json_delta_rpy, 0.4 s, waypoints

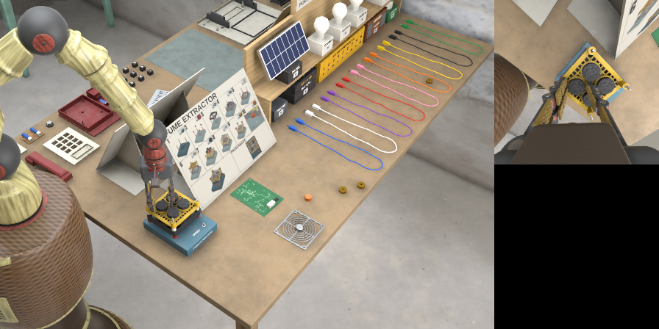R 258 -342 918, 0 0 -100, 44 -90 -1, 42. Base. Camera -850 -1003 2323, 67 23 -70, 33 -95 0

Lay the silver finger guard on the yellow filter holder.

{"arm": {"position": {"x": 0.4, "y": -0.2, "z": 15.0}, "rotation": {"roll": 0.0, "pitch": -0.1, "yaw": 0.0}}, "base": {"forward": 0.1, "left": 0.2, "turn_left": 0.0}}
